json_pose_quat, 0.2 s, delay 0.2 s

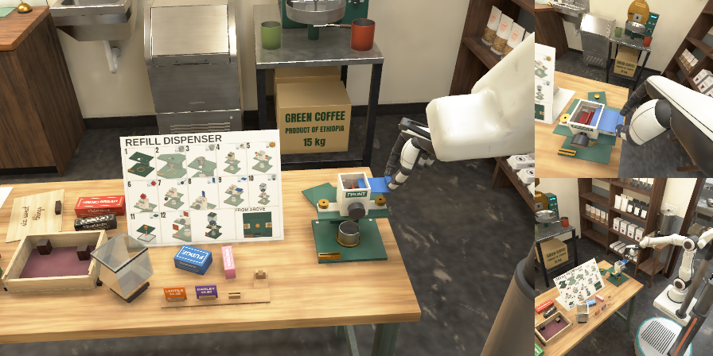R 633 49 216, 6 36 -93, 99 -17 0, 10, tips 18 45 175, 22 89 178, 9 64 89, -15 61 79, -31 59 72. Base. Camera -292 376 940, 80 -2 -61, -5 -100 -3
{"arm": {"position": [0.633, 0.049, 0.216], "rotation": [0.121, -0.752, -0.632, -0.142], "gripper": 0.010, "thumb": [0.018, 0.045, 0.175], "index": [0.022, 0.089, 0.178], "middle": [0.009, 0.064, 0.089], "ring": [-0.015, 0.061, 0.079], "little": [-0.031, 0.059, 0.072]}, "base": [0.000, 0.000, 0.000]}

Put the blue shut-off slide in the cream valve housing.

{"arm": {"position": [0.633, 0.059, 0.216], "gripper": 0.000, "thumb": [0.024, 0.076, 0.164], "index": [0.027, 0.056, 0.165], "middle": [0.009, 0.063, 0.089], "ring": [-0.014, 0.060, 0.079], "little": [-0.030, 0.058, 0.073]}, "base": [0.000, 0.000, 0.001]}
